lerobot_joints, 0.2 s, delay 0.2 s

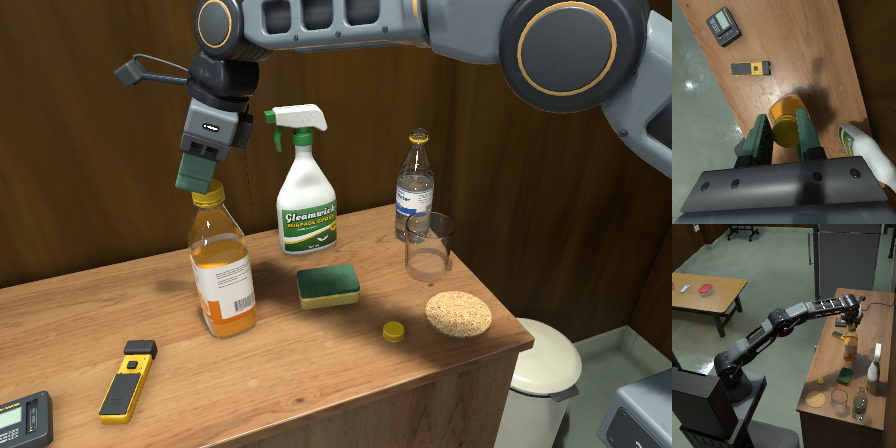R joints 50 54 46 17 62 -44, 520 -482 255, 39 -8 -92, -21 -98 -1, 31. Torso joints 532. Camera 546 108 550, -28 -78 -55, -94 35 -2
{"j1.pos": 50.4, "j2.pos": 54.1, "j3.pos": 46.4, "j4.pos": 16.6, "j5.pos": 62.1, "j6.pos": -44.0, "grip.pos": 33, "t1.pos": 531.7}

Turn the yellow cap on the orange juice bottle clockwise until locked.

{"j1.pos": 51.0, "j2.pos": 56.3, "j3.pos": 42.3, "j4.pos": 18.6, "j5.pos": 66.2, "j6.pos": -50.7, "grip.pos": 33, "t1.pos": 530.2}
